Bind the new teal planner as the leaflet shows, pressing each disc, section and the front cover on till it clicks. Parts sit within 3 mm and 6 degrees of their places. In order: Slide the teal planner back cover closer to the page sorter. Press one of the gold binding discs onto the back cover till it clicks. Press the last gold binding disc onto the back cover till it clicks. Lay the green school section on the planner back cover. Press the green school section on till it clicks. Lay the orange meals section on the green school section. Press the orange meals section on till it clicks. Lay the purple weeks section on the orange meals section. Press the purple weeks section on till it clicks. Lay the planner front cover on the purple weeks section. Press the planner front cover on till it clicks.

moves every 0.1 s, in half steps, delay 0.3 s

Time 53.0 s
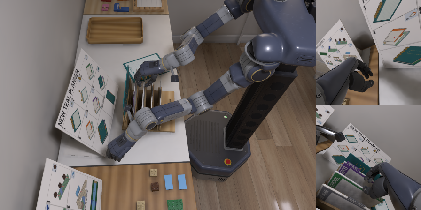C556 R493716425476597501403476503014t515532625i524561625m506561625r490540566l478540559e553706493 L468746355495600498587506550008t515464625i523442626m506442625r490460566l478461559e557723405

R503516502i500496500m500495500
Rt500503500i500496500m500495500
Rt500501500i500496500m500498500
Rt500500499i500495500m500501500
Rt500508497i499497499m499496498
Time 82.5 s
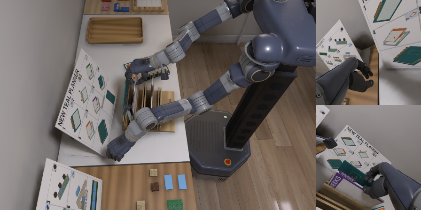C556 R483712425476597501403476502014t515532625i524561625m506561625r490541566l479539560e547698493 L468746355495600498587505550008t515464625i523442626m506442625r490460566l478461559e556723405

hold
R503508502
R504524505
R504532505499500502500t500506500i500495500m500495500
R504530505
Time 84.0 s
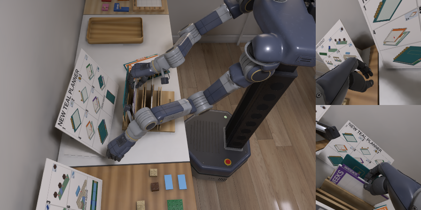C556 R484720426475597501403475502000t515540625i524555625m506554626r490540565l479539558e549703495 L468746355495600498587505550008t515464625i523442626m506442625r490460566l478461559e556723405

R500424512498502485500r500500497l500500498e473450486
R505436531494504480500r500500497l500500498
R509462562487510476500
R513488586482514475500r500501497l500501498
R515504598479516478500
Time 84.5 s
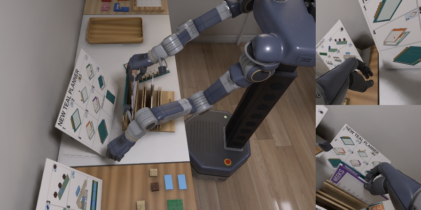C556 R484708426483599500402483503000t515541624i523555625m507554626r491540561l480539555e545696493 L468746355495600498587506550008t515464625i523442626m506442625r490460566l478461559e556723405

R515512603479516478500
R512518603480516476500r499501499l500501499e517534560
R510522602480518476500e521532557
R510526602479518478500e525532551
R509526600480518476500r500501499l500501499e527528544
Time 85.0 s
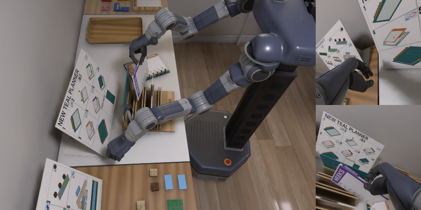C556 R488705451506598481402509518000t515541624i523555625m507554625r491541557l479540552e546700504 L468746355495600498587505550008t515464625i523442626m506442625r490460566l478461559e557723405

R506528597480518476500e524522538
R500530592481520477500e520516536
R495532588484520476500
R491532584485520474500
R488534577487522476500
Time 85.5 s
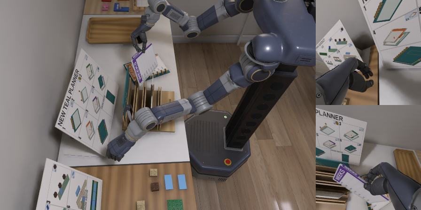C556 R490712475521590462410533529000t515541624i523555625m507554625r490542556l478541551e554709518 L468746355495600498587506550008t515464625i523442626m506442625r490460566l478461559e556723405

R486536569491524476500
R487538563492524474500
R490538555494524475500
R493538550496524476500
R496532545497524475500
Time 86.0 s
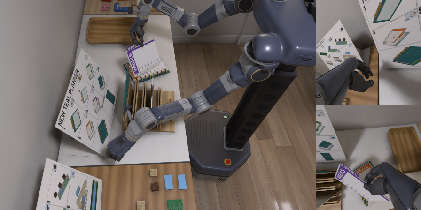C556 R487721496531578445428557540000t515541624i523555625m507554625r490542556l478542551e556710525 L468746355495600498587506550008t515464625i523442626m506442625r490460566l478461559e556723405

R502526543498524473500
R508522540497524475500
R512520533497522477500
R513522524496516479500
R511524513495510485500
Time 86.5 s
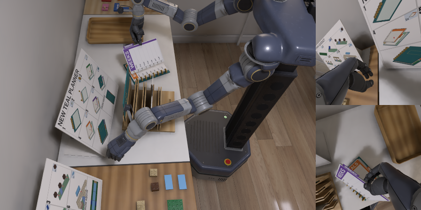C556 R486731510535565433458575551000t515540625i523554625m507553625r490542556l478542551e553706528 L468746355495600498587506550008t515464625i523442626m506442625r490460566l478461559e556723405

R507526504495504492500
R504526500495500497500
R504518498497500498500
hold
hold
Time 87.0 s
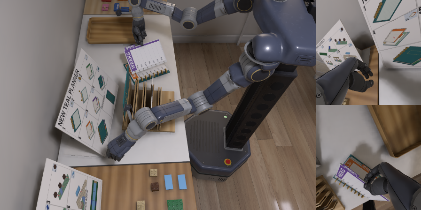C556 R488738514536557426475582551000t515540625i523554625m507553625r490542556l478542551e552704529 L468746355495600498587506550008t515464625i523442626m506442625r490460566l478461559e556723405

R502498501
hold
R504504498496500502500
R505516491492498505500
R507522488492496505500
R508520486492496505500
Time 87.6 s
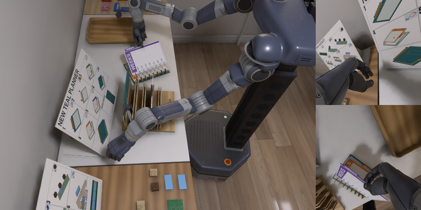C556 R488740514536556426476583550000t515540625i523554625m507553625r490542556l478542551e553704529 L468746355495600498587506550008t515464625i523442626m506442625r490460566l478461559e556723405

R507514488
R509510489
R508506491
R507506493
R504510498
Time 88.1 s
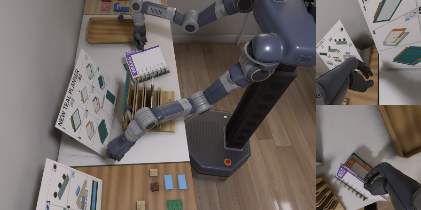C556 R489744512536553423471585545000t515540625i523554625m507553625r490542556l478542551e555708528 L468746355495600498587506550008t515464625i523442626m506442625r490460566l478461559e556723405

R501514503503500502500
R499518506507500504500
R496522510510500506500
R496528510512500507500
R499532509515500507500
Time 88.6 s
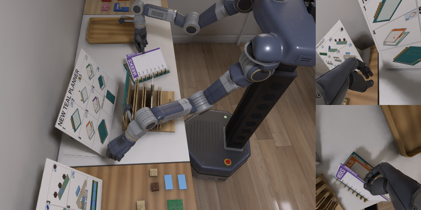C556 R490748510536554424471584546000t515540625i523554625m507553625r490542556l478542551e557710527 L468746355495600498587506550008t515464625i523442626m506442625r490460566l478461559e556723405

R501532505516500508500
R501532503515500509500
R502526501512500507500
hold
Rt501519492i498487495m498487493r500501500
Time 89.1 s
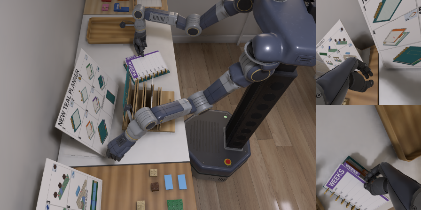C556 R488756513532565431466576555000t516541624i523556626m507555626r490542556l478542551e559713527 L468746355495600498587506550008t515464625i523442626m506442625r490460566l478461559e556723405

hold
hold
R502498497505500503500t500510497i499493498m500493497
R504496493511500505500t501500500i499500500m501500500r500499500
R506496494515500507500t500499500i499501500m500501500
R506498494518500509500t500497500i499502499m500502499
